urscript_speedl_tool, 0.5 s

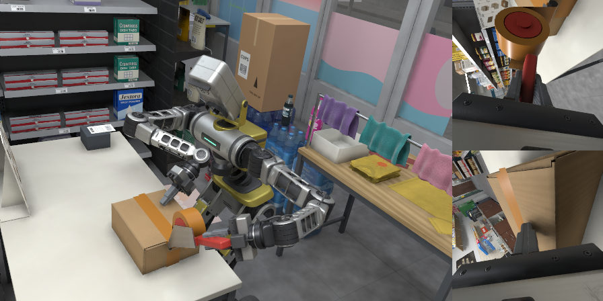R -117 839 1185, -54 57 -62, 48 82 32, 0. L 39 721 860, -89 40 21, 29 86 -43, 22. Base. Camera 956, 5 46 89, 99 -12 0

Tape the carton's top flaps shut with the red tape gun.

speedl(in_tool([0.000, 0.000, 0.000, 0.00, 0.00, 0.00]), a=5) # right
rq_move(255) # right
speedl(in_tool([0.009, 0.055, 0.012, 0.16, 0.00, -0.13]), a=5) # left
rq_move(255) # left
set_base([0.000, 0.000, 0.000])
